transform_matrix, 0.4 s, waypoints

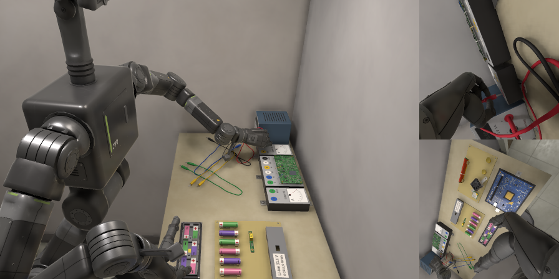R 302 -264 252, 19 94 -29, 23 -33 -92, 96, tips 15 -12 123, 21 106 124, 4 106 125, -13 107 122, -28 104 102. L 484 525 74, 35 87 -34, -93 38 1, 0, tips 18 -35 106, 19 -55 108, 6 -45 63, -10 -43 56, -22 -42 51. Base. Camera 441 -748 835, -13 84 -52, 99 16 1
right matrix: 0.956 0.228 0.187 0.302 -0.104 -0.331 0.938 -0.264 0.276 -0.916 -0.293 0.252; gripper: 0.096; thumb: 0.015 -0.012 0.123; index: 0.021 0.106 0.124; middle: 0.004 0.106 0.125; ring: -0.013 0.107 0.122; little: -0.028 0.104 0.102
left matrix: -0.137 -0.927 0.350 0.484 -0.316 0.376 0.871 0.525 -0.939 0.008 -0.344 0.074; gripper: 0.000; thumb: 0.018 -0.035 0.106; index: 0.019 -0.055 0.108; middle: 0.006 -0.045 0.063; ring: -0.010 -0.043 0.056; little: -0.022 -0.042 0.051
base: 0.000 0.000 0.000

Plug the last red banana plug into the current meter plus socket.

right matrix: 0.956 0.228 0.187 0.302 -0.104 -0.332 0.938 -0.264 0.276 -0.915 -0.293 0.252
left matrix: -0.138 -0.926 0.350 0.483 -0.317 0.376 0.870 0.524 -0.938 0.009 -0.346 0.067; thumb: 0.018 -0.040 0.104; index: 0.020 -0.051 0.106; middle: 0.006 -0.045 0.064; ring: -0.011 -0.042 0.057
